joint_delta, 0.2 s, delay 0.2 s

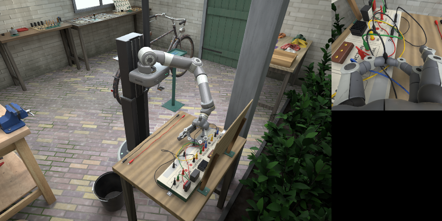R joints -53 103 -69 101 42 36 152, 590 -236 55, 9 -85 -53, -100 -10 -1, 3, tips 0 -17 160, 30 95 176, 0 9 160, -30 108 171. Torso joints 890. Base. Camera 973 -1177 1039, -43 68 -59, 84 54 1

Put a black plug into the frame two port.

R502496502501501499496505t500497498i500524485m500508499r500514489 B500500500
